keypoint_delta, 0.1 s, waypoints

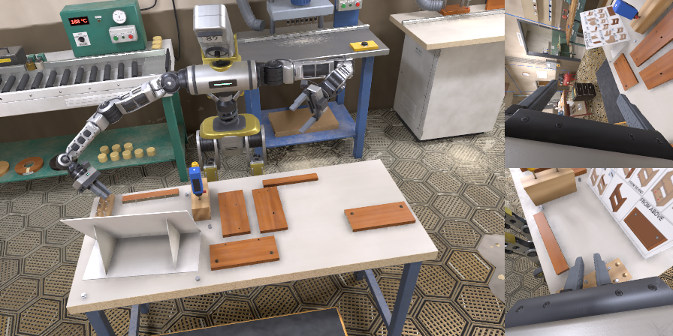R -680 1093 1273, 69 68 -25, -22 -14 -97, 20. L 111 774 1258, -69 36 -62, 29 93 22, 110. Base. Camera 1194, -4 62 79, 100 7 0

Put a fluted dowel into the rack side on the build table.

R421520618488500453459510466 L500500500 B500500500
